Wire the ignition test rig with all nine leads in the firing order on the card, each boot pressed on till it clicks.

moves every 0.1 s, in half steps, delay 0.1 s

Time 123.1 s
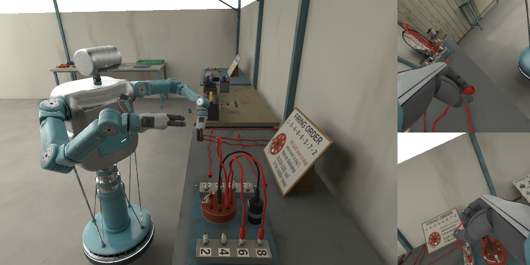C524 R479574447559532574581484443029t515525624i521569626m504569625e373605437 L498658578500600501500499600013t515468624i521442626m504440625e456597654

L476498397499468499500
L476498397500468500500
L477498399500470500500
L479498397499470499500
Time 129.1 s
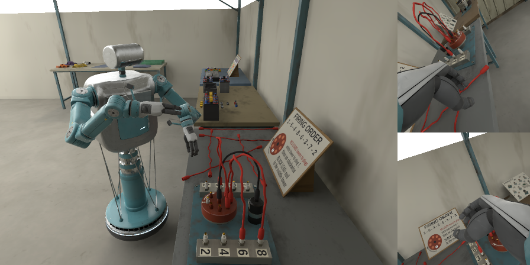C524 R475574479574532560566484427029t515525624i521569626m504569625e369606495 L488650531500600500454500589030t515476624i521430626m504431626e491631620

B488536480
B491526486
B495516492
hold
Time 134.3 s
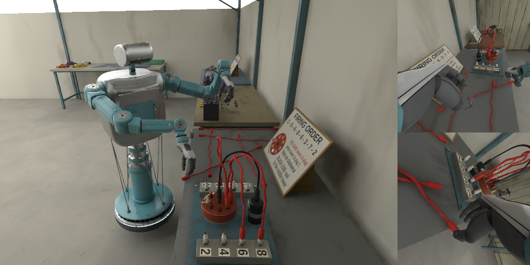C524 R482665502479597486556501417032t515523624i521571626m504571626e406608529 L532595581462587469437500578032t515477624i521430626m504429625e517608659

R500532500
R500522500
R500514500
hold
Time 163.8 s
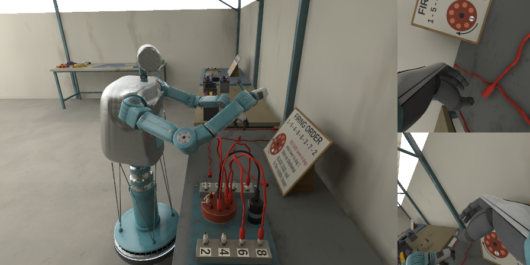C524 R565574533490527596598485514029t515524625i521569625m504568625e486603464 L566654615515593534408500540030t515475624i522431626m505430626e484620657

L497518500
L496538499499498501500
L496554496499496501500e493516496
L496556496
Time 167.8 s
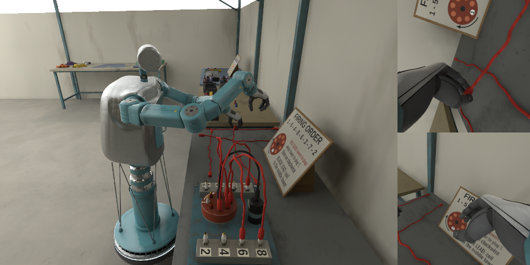C524 R570598535498594533598496518032t515524625i521570625m504570625e494582474 L556653624512593534405500531013t515469624i521441625m504441625e476620668

R503580508463500498500 L453496585499488501500
R504584507463500498500 L453500585500488503500t500487496i500509497m500504499
R503586508463500498500 L453504585501490501500
R502590507467500497500 L453508585500490500500
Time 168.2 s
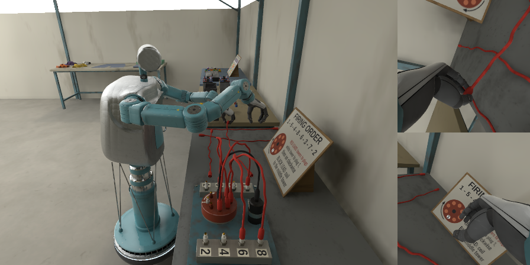C524 R571615536500600506598499519032t515524625i521570625m504570625e496585480 L546653642508593535403500523013t515469624i521441625m504441625e463615682

R500594506473500496500 L453512585500490500500
R500600503483498498500e500536511 L457516578500492500500
R500600500e497540503 L464520567500494500500
R500592500e496542502 L472522553499494501500
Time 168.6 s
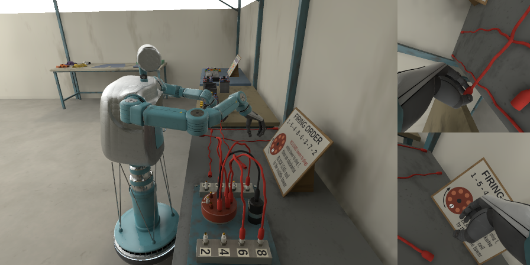C524 R571635536502599490598500519032t515523625i521570625m504570625e496593483 L536655659506593535401501517013t515469624i521441625m504441625e450606691

R499580499 L478526537500496503500
R500550500 L488520522
R500522500 L495510509500498500500
hold
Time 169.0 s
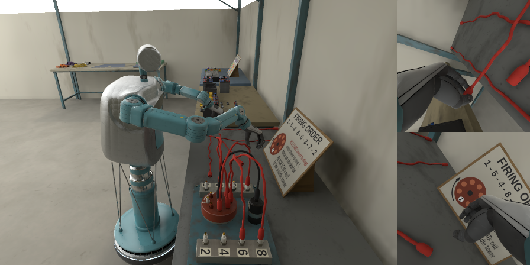C524 R571649536502599490598500519032t515523625i521570625m504570625e496599483 L532660666505593536401500514013t515469624i521441625m504441625e446604693

L500500500
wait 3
L501500499
hold
hold
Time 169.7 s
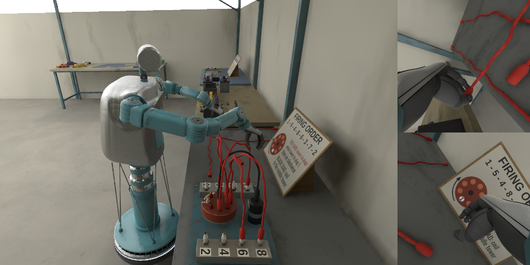C524 R571649536502599490598500519032t515523625i521570625m504570625e496599483 L532660666505593535401500513013t515469624i521440625m504441625e446604693

hold
hold
hold
hold
hold
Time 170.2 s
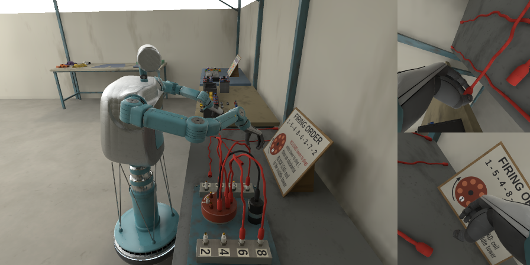C524 R571649536502599490598500519032t515523625i521570625m504570625e496599483 L532660666505593535401500513013t515469624i521440625m504441625e446604693

hold
hold
hold
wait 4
Lm501505498
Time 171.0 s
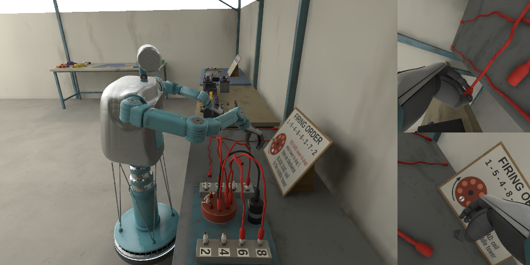C524 R571649536502599490598500519032t515523625i521570625m504570625e496599483 L532660666505593535401500513013t515469624i521440625m504441625e446604693

hold
hold
hold
hold
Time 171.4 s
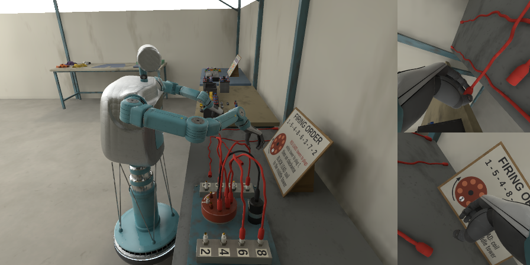C524 R571649536502599490598500519032t515523625i521570625m504570625e496599483 L532660666505593535401500513013t515469624i521441625m504441625e446604693

hold
hold
hold
hold
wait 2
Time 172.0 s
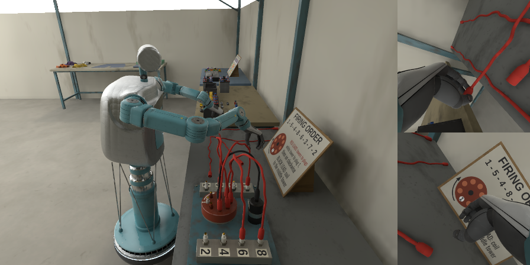C524 R571649536502599490598500519032t515523625i521570625m504570625e496599483 L532660666505593535401500513013t515469624i521441625m504441625e446604693

hold
hold
hold
hold
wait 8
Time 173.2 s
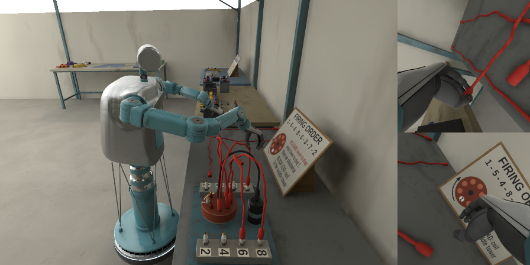C524 R571649536502599490598500519032t515523625i521570625m504570625e496599483 L532660666505593535401500513013t515469624i521441625m504441625e446604693

R487508502
R472516504500498500500
R453528506
R442536506500496500500
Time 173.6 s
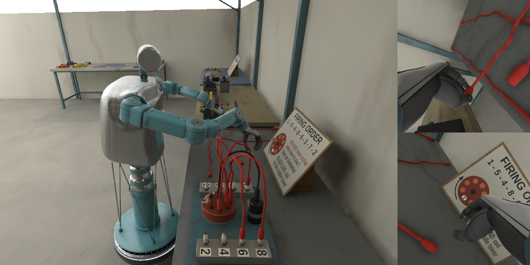C524 R566652537502599490598500520032t515523625i521570625m504570625e494601480 L532660666505593535401500514013t515469624i521441625m504441625e446604693

R441542507500494500500
R448544508
R465548505e490520493
R484552502e494518500
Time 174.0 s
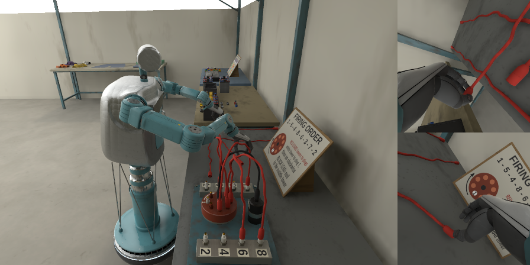C524 R555662538503599490597499523032t515523625i521570625m504570625e491606475 L532660666505593535401500513013t515469624i521441625m504441625e446604693

R496550502
R499544501
R500528500500498500500 L501498501
R500516500
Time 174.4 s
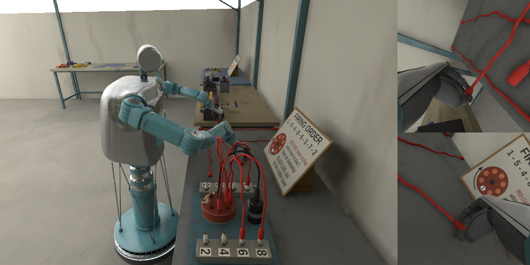C524 R555670538503599490597500523032t515523625i521570625m504570625e490610476 L533660666505593535401500514013t515469624i521441625m504441625e446604693

R500508500
hold
hold
Rt500505500i500496500m500496500
Rt500506500i500495500
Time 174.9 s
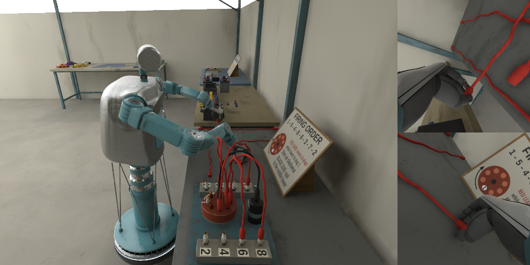C524 R555671538503599490597499524030t515524625i521569625m504570625e490611476 L533660666505593535401500513013t515469624i521441625m504441625e446604693

Rm500496500
Rt500505500i500494500m500496500
Rt500504500i500494500m500496500
Rt500504500i500494500m500496500
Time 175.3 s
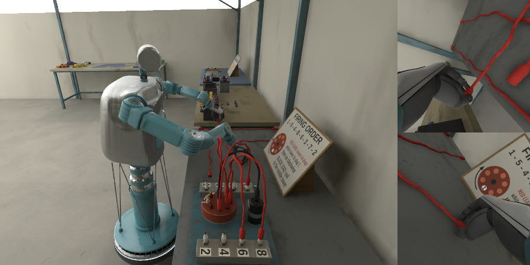C524 R555671538503599490597499524018t515531625i521565626m504564625e490611476 L533660666505593535401500513013t515469624i521441625m504441625e446604693

Rt500505500i500492499m500496500
Rt500500499i500492499m500501500
Rt500503499i500496499m500499500
Rt501512496i500493497m500497498
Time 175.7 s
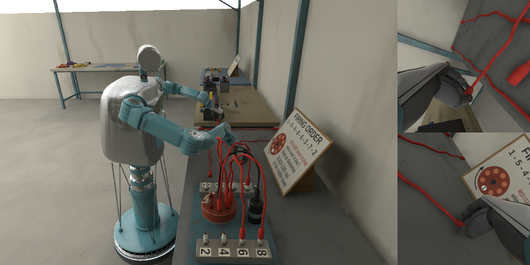C524 R555671538503599490597499524016t515531625i521561626m504563625e490611476 L533660666505593535401500513013t515469624i521441625m504441625e446604693

Rt502520494i499488496m500494498
Rt502522492i499485494m500493497
hold
hold
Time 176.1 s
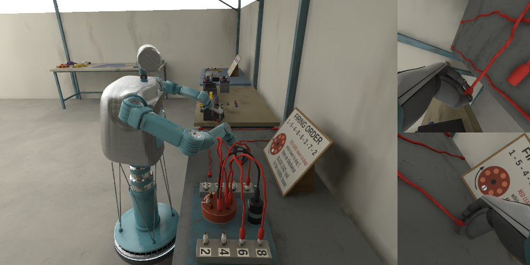C524 R555671538503599490597499524012t515534624i521561626m504562625e490611476 L533660666505593535401500513013t515469624i521441625m504441625e446604693

hold
hold
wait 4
R499496499 L500492500
R499476499501502501500 L500474500497500500500
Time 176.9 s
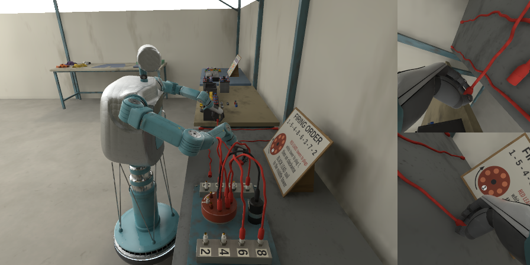C524 R555671538503599490597500524012t515534624i521561626m504562625e490611476 L533659666505593535401500514013t515469624i521441625m504441625e446604693

R500452500507504501500 L500454497492498500500
R500434503516508504500 L501438496484496502500
R499424504524512506500 L504428493475494504500
R497412506530516506500e498470476 L505420491469492504500
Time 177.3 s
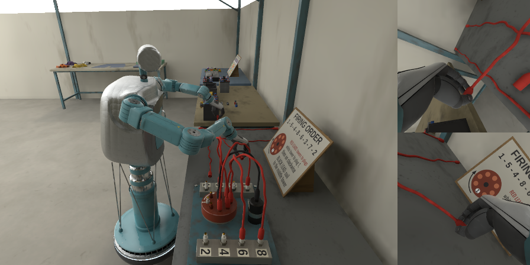C524 R554658539500600500598500518012t515534624i521561626m504562625e490607473 L533648665503597525401500511013t515469624i521441625m504441625e446598695

R497406503531516505500e495468470 L508414488465490502500m500506497
R497404500533516503500e493472469 L512412481462490502500
R497410494534518505500 L516416474462490502500
R498410487535518503500 L520418467463490501500
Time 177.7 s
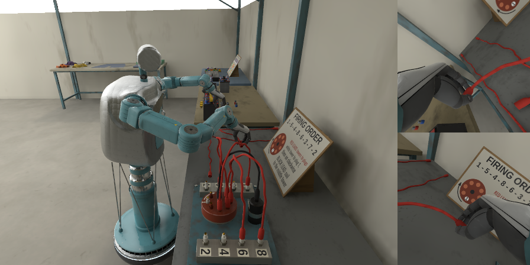C524 R554639540499597524600500506012t515534624i521561625m504562625e488601466 L535630660500600499400500504013t514469624i521441625m504441625e447595695

R498412484535516500500 L523420461463490501500
R498414482534516499500 L524422454463490501500e543510483
R499418477534516499500 L528426450465490500500
R499420475534518499500 L530428445465490500500
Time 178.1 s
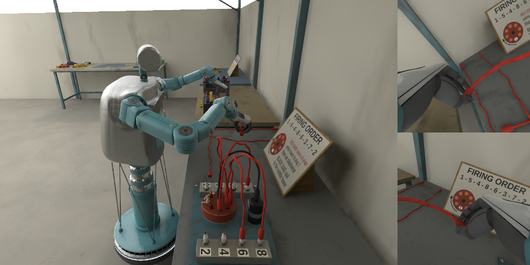C524 R554620537504588548600499494012t514534624i521561625m504562625e484598459 L540613650501596473400500496013t514469624i521441625m504441625e456597691

R501424473535518498500 L528432441463490498500
R502426474534516496500e478490468 L529434440465490497500
R501428476534516493500 L529436437463490495500t502485495
R501430476534518493500 L529438434463490495500t502483495i499511496m500507497
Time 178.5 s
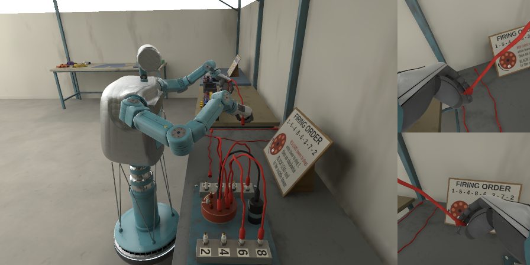C524 R554603532513573567598500481012t515534624i521561625m504562625e480597453 L547598636505586449401500489012t514469624i521441625m504441625e466599686

R502434477534518493500 L528442433463490495500t502481494i499512496
R502438480534516491500 L527446434464490494500
R504442484532516489500 L524450434464490494500m501508496
R504446487532518489500 L522454436463490493500i499513495m501507497
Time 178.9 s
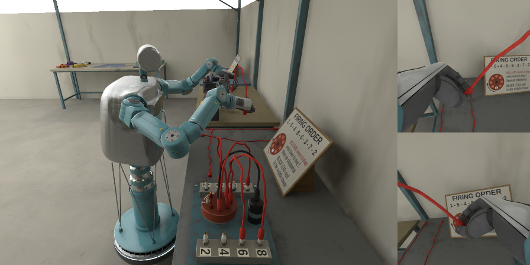C524 R555589529526554580595500469012t515534624i521561625m504562625e476598449 L553586621513569429402500482012t514468624i521441625m504442625e475601679

R501448493531518488500 L519458436464490491500
R501454499532518486500t504520493 L517464439464488491500
R502460504531516485500 L514468444464488491500
R503468511531516485500e503526514 L510478449466490490500
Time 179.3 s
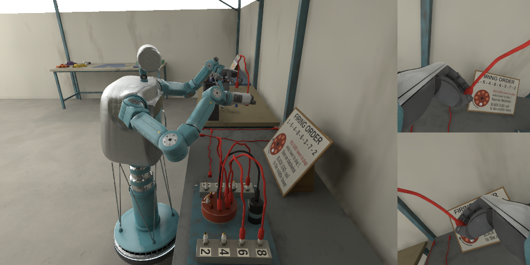C524 R556578528541532586590500457012t515534624i521561625m504562625e475602449 L557577608522548415403500474012t514468624i520441625m505442624e479606674

R502478516528516485500 L507488455467492491500
R501488520524514487500 L505496463470492491500
R499498518518510490500 L501502473477494492500
R500500511511506494500
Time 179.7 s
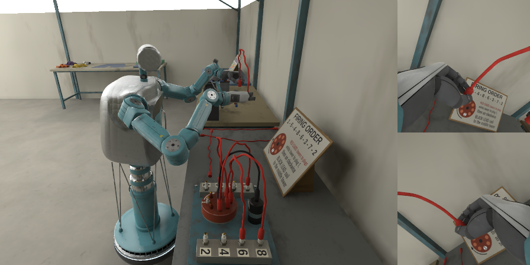C524 R557575532551513585586500448012t515534624i521561625m504562625e476609454 L558575599530527408405500469012t514468624i520441625m505442624e479614669

hold
L500500500
hold
hold
hold
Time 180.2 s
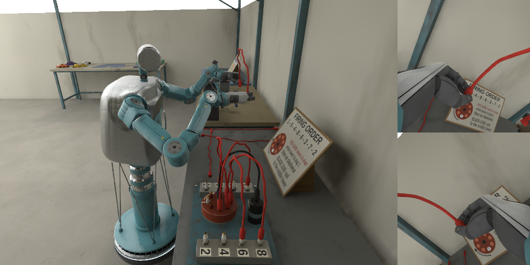C524 R557575532552510585585500447012t515534624i521561625m504562625e476610455 L558575599530526408405500469012t514468624i520441625m505442624e479614669

B500498500
Lt503481493m500506497 B498494501
B496487502
B494480503
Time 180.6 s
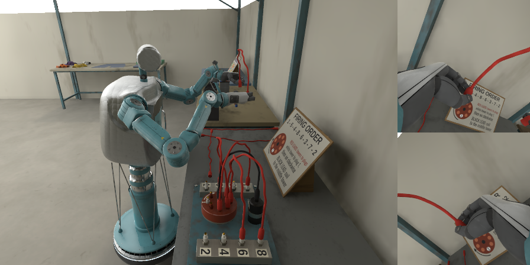C524 R556575530552511585585500448012t515534624i521561625m504562625e476610452 L557575597530526408405500469011t514468624i520441625m504442624e478614666

B492474504
B490468505
B489463506
B487458507
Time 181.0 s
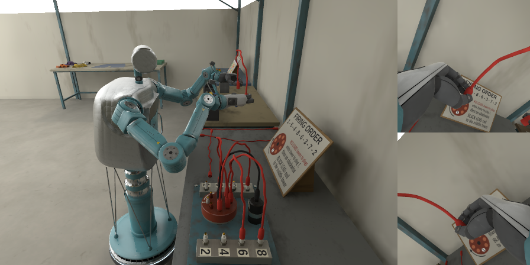C524 R552575519551511586586500449012t515534624i521561625m504562625e473610440 L552575586532526409405500467011t514468624i520441625m504442624e472614654

B486452508
B485447509
B483444509
B482441510
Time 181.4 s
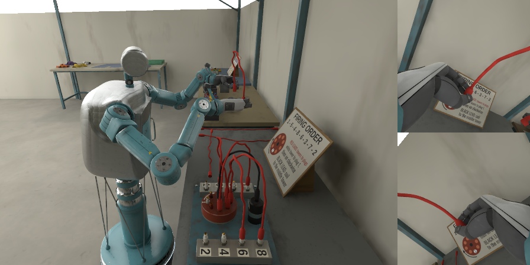C524 R546575500549510587587500451012t515534624i521561625m504562625e469610420 L544575567534526410406500465011t514468624i520441625m504442624e462614634

Rt502520493 B481437510
B481434511
B480433511
B480432511
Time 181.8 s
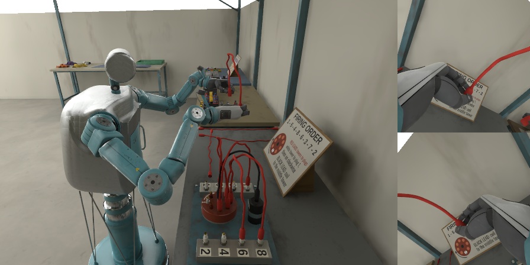C524 R538575477546510588589500454012t515534624i521561625m504562625e464610394 L535575544537526411408500462011t514468624i520441625m504442624e451614607

B480431511
Lm500505498 B480430511
B479431511
B480432511
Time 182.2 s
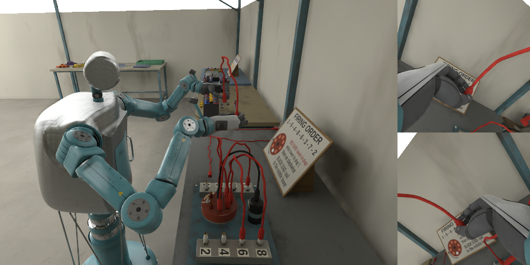C524 R532575451543510590590500457012t515534624i521561625m504562625e460610365 L526575518540526412409500459011t514468624i520441625m504442624e439614579

B480434511
B481436511
B482439510
B483442509
